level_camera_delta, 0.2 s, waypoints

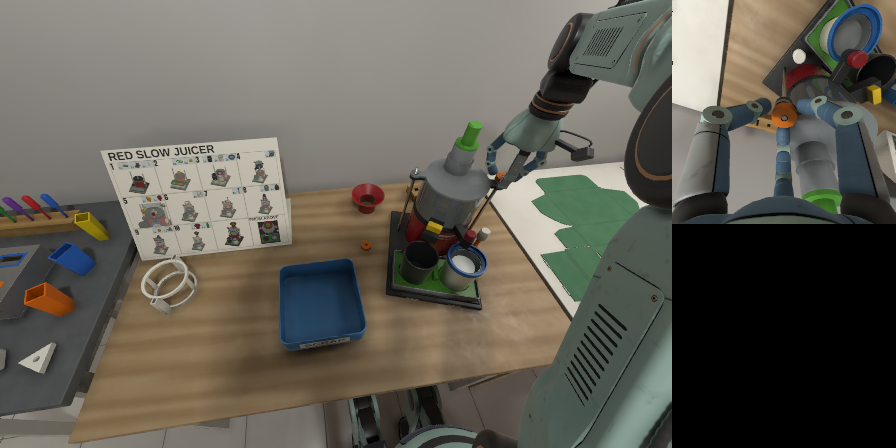R 373 386 448, 0 100 0, -100 0 -2, 34, tips 0 -25 146, 22 13 146, -22 12 146. Base. Head -8 51. Camera 644, 0 78 63, 100 0 0

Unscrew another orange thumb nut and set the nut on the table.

R500500500500555501504t500499500i501501500m499502501 B500500500 E501500
